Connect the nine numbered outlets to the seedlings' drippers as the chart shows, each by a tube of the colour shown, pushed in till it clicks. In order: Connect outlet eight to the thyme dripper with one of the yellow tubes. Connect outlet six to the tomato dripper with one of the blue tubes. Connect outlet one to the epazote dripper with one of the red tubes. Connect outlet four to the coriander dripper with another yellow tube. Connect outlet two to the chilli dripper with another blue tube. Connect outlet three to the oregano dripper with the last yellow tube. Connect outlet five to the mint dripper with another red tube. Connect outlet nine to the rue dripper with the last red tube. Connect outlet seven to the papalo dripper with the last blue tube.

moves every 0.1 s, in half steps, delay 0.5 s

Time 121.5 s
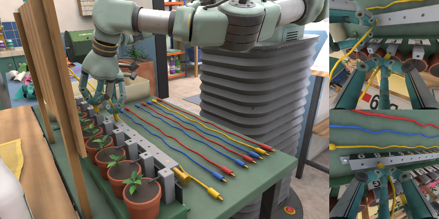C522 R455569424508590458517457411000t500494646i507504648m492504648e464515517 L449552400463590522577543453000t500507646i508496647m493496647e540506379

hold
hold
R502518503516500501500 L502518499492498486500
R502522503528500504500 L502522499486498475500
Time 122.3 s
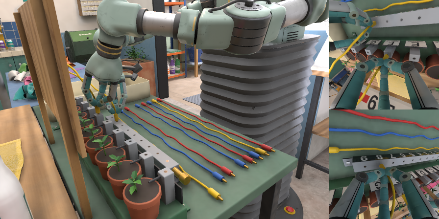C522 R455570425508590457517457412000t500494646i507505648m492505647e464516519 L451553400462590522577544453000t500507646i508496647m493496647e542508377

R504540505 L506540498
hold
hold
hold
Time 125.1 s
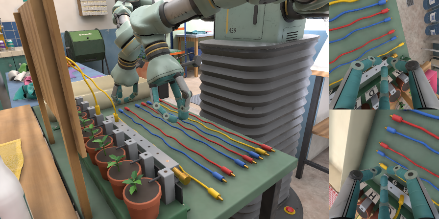C522 R457568448469587539544549425016t500484647i514508646m486508647e466489491 L508558374530587461560451437015t500515646i513493646m486493646e549483367

hold
hold
R504498502
L501498502
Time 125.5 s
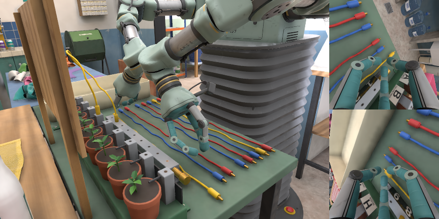C522 R454573452456573553545569443016t500484647i514508646m486508647e471490480 L518572361540572444544431442015t500515646i513493646m486493646e548490368

hold
hold
hold
R504508515502498503500 L514508499497498500500
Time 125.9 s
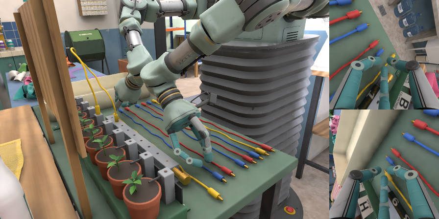C522 R453575453452567556544574449016t500484647i514508646m486508647e473492475 L519576359542567439538426445015t500515646i513493646m486493646e546495370

R504520529504496505500 L523518498496498498500
R505534536505494506500 L529530496495498496500
R504542532504494505500 L525536496495498496500
R503542520 L519534498
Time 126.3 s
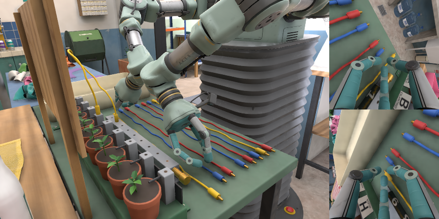C522 R454575452452567556545574449016t500484647i514508646m486508647e473492475 L519576359542567439538426444015t500515646i513493646m486493646e546495370

R502538513 L512530499
R502524506501500502500 L506518501
R502512503 L503510500
Ri500502501m500501500 Li501498501m500498501
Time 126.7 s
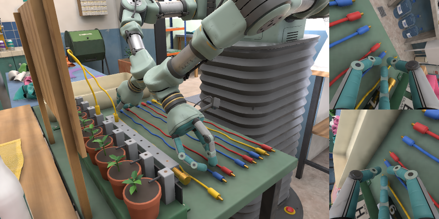C522 R454577456449566556544575451016t500484647i514508646m486508647e473494476 L521579359543566438538425446015t500515646i513493646m486493646e546496370

Rm501502500 Li501497501m501497501
Ri501504502m501503500 Li501496501
Ri501505502m501504501 Li501495501m501495501
Ri501506502 Li501494502m501495502
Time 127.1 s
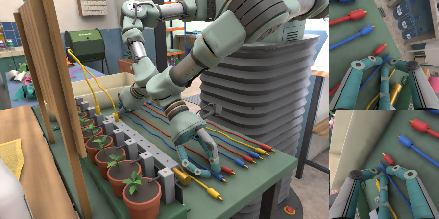C522 R454583458448564556544576453014t500484647i513505646m486506647e473498476 L523583359544565438537424447014t500515646i513495646m486494646e546500370

Ri501507502m501505501 Lm501494502
Rt500501500i499506502m502505501 Li500494502
Rt500506500i495501501m505501501 Lt500496501i495499501m505499501
Ri495500500m505500500 Lt500496500i495500500m505500500
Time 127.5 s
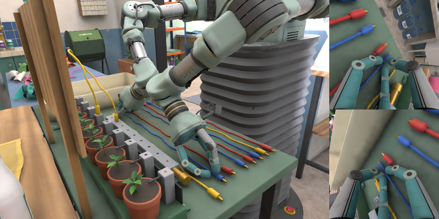C522 R454584458448564556544577453013t500484647i513504646m486505646e473499476 L523584359544565438538424447013t500515646i513496646m487495646e546501371

Rt500506500i494499500m505499500 Lt500495500i494500500m506501500
Rt500506500i494499500m506499500 Lt500494500i494500500m506501500
Rt500500499i498502500 Lt500499500i497499500m501498500
Rt500500499m506499500 Lt500493497i490502496m509503496
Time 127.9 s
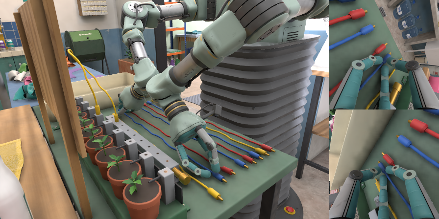C522 R454583458448564556544577453013t500485647i513505647m486505646e473499476 L523584359544565438538424447013t500515646i514495646m487495646e546501371

Rm507498499 Lt500492496i489503495m510503495
Rt500508497i489497495m509497495
hold
Rt500508497m508497495
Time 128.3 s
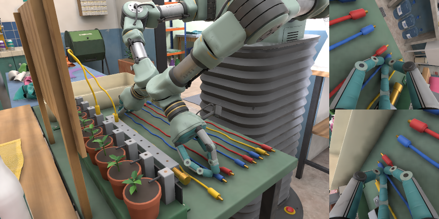C522 R455584458448564556544577453005t500489648i510503647m490503647e473499476 L523584359544565438537424447005t500512647i510497647m491497647e546501371

hold
hold
R498484504491504494500 L505474496506498508500
R498462504480508490500 L505444496515494516500
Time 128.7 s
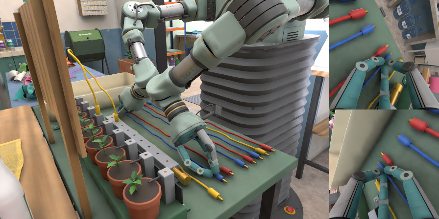C522 R454584458448564556544577453002t500490647i510502647m493502647e473499476 L523584359544564438537424447003t500511647i509498647m492498647e546501371

R498436504463514480500 L503408498527488530500
R501418502449520476500 L501386502538484541500
R505414496440524470500 L501382504544482549500
R508418491436526468500 L496386508548482554500
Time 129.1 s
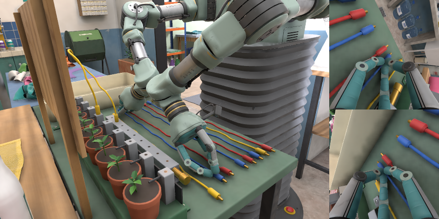C522 R455584458448564556544577453002t500491647i509502647m493503647e473499476 L523584359544564438537424447003t500510647i509497647m492497647e546501371

R512426486435526466500 L491398512548480554500
R513432480435526466500 L486406515551480554500
R516440475434528465500 L482416519551480554500
R522444469434528465500m509496495 L478422524551480554500
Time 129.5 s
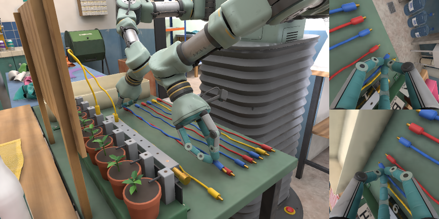C522 R454576458459579546546561436001t500493646i509503647m493503647e468493487 L523572359536579451552439440001t500508646i508497647m492497647e554492362

R530450460434528465500 L473428530550480553500
R537452450433526468500e503548578 L466434541550480553500
R548460434433526468500 L455444554551480554500
R557466417436526468500 L441454564547482552500
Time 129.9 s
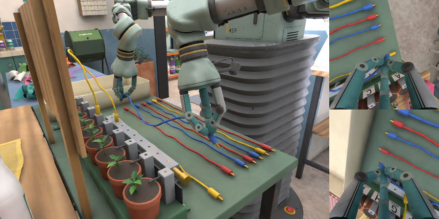C522 R457565454480596518543526414001t500493646i509503647m493503647e462489509 L521556361513597477572475435001t500508646i508497647m492497647e574485349

R564478392454520475500 L414468569537486540500
R559488373471512484500 L385482564
R541498364 L357496540510496510500
R515510371 L343506511
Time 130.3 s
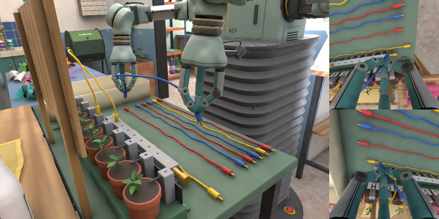C522 R462557447498599484530485406001t500493646i509503647m493503647e462496525 L515545367485599505580515442001t500508646i508497647m492497647e589490343

R492526393 L350518483
R480542420 L370526467
R477554450 L406536465
R482558473 L441538472
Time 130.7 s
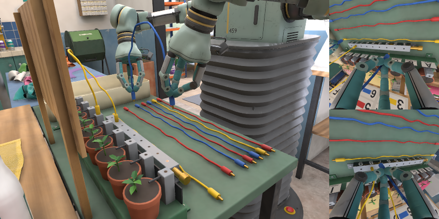C522 R471553429507591459517459411000t500493646i509503647m493503647e462505525 L501540378465591521578541453001t500508646i508497647m492497647e590498343

R489544488 L472530483
L491516492
hold
hold
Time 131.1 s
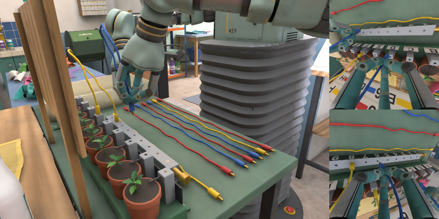C522 R471557413508591459517458411000t500493646i509503647m493503647e463508508 L479543376464591522578542454000t500507646i508497647m492497647e569499351

hold
hold
hold
hold
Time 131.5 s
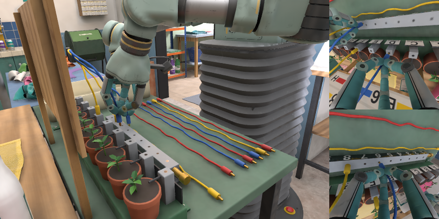C522 R468565409508591458517458411000t500493646i509503647m493503647e465512504 L471548372464591522578542454000t500507646i508497647m492497647e563501355

L500496503
hold
hold
hold
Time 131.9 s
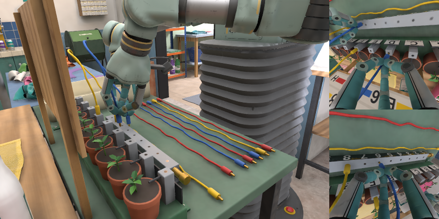C522 R468565409508591458517458411000t500493646i509503647m493503647e465512504 L471548372464591521578542454000t500507646i508497647m492497647e563501355

L502498503
hold
hold
R500500500 L501500502
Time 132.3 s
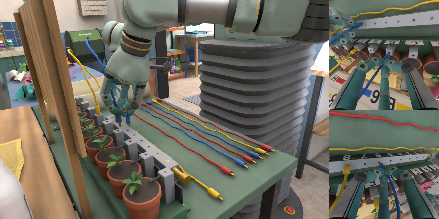C522 R468565409508591458517458411000t500493646i509503647m493503647e465512504 L471548372464591521578542454000t500507646i508497647m492497647e563501355

R499504498 L498504501
R496506495 L497506500
R498508494 L496508501
R498506494 L496506501
R499506496 L497506502
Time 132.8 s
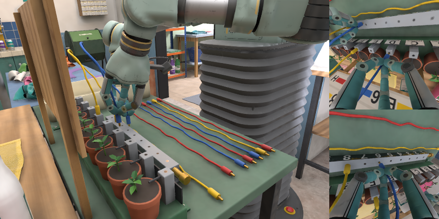C522 R468565409508591458517458411000t500493646i509503647m493503647e465512504 L471548372464591521578542454000t500507646i508497647m492497647e563501356

R499506496 L496506501
R499506496 L496506501
R500508497 L497508500
R501510502 L501510502
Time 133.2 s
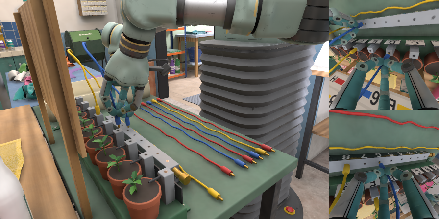C522 R467566408508591458517458411000t500493646i509503647m493503647e465513503 L470549372464591521578542454000t500507646i508497647m492497647e562502356

R503516508 L506516501
R502520513 L510520500
R502520513 L510520500
hold
